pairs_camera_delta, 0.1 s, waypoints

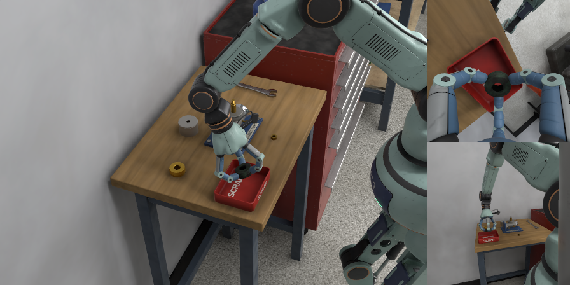R 80 78 1411, 39 78 49, 6 51 -86, 39, tips 0 -30 133, 23 13 132, -23 13 132. Base. Camera 1054, -5 -75 -66

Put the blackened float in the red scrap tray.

position x=+1 y=+22 z=+15 rotation rx=+0.0 ry=+0.0 rz=+0.1 grip=-15 thumb thumb_x=+0 thumb_y=+3 thumb_z=-1 index index_x=-7 index_y=-3 index_z=-3 middle middle_x=+7 middle_y=-2 middle_z=-3 | base forward=+0 left=+0 turn_left=+0.0
